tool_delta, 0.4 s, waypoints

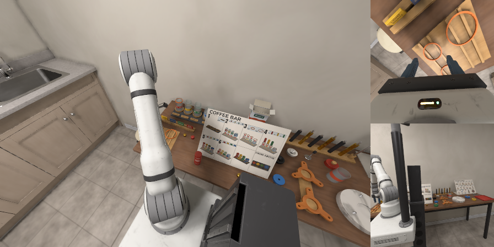R -200 683 621, 0 100 0, 59 0 -81, 74. Base. Head -66 47. Camera 757, 0 73 68, 100 0 0

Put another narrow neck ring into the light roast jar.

R505502546500500500500 B500500500 E500500
